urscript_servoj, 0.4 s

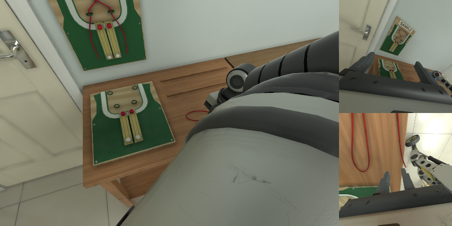R joints -53 30 42 132 61 -91 -75, 160 -384 868, 8 20 -98, -94 35 0, 32. L joints 5 39 -6 138 -104 43 0, 398 93 1147, 55 -83 -7, -78 -54 32, 110. Torso joints 476. Base. Head -52 52. Camera 86 -59 1342, 38 -48 -79, -78 -62 0
servoj([-0.9189, 0.5174, 0.7386, 2.3103, 1.0682, -1.5815, -1.3082]) # right
rq_move(182) # right
servoj([0.0958, 0.6832, -0.0971, 2.4069, -1.8078, 0.7564, -0.0053]) # left
rq_move(0) # left
set_torso([0.476])
set_base([0.000, 0.000, 0.0000])
set_head([-0.9025, 0.9072])

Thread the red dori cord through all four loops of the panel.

servoj([-0.9427, 0.3769, 0.7031, 2.2856, 0.9195, -1.5669, -1.5520]) # right
servoj([0.0951, 0.6832, -0.0967, 2.4074, -1.8085, 0.7565, -0.0044]) # left
set_base([0.000, 0.000, -0.0002])
set_head([-0.9007, 0.9062])
